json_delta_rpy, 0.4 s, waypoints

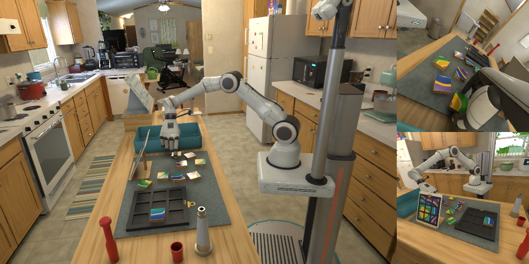R 649 -72 36, -1 0 -100, -19 98 1, 41, tips 21 24 177, 21 110 178, 9 62 105, -14 57 94, -30 55 85. Base. Camera 264 1161 694, 18 -91 -38, -98 -18 -5

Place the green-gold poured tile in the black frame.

{"arm": {"position": {"x": 0.8, "y": -1.0, "z": 0.1}, "grip": 0.21, "thumb": {"thumb_x": 0.6, "thumb_y": 6.6, "thumb_z": 0.0}, "index": {"index_x": 0.1, "index_y": -7.6, "index_z": 0.1}, "middle": {"middle_x": 0.0, "middle_y": -0.1, "middle_z": 0.7}, "ring": {"ring_x": -0.1, "ring_y": -0.7, "ring_z": -0.6}, "little": {"little_x": 0.8, "little_y": 0.0, "little_z": -0.5}}, "base": {"forward": -0.1, "left": 0.0, "turn_left": 0.0}}
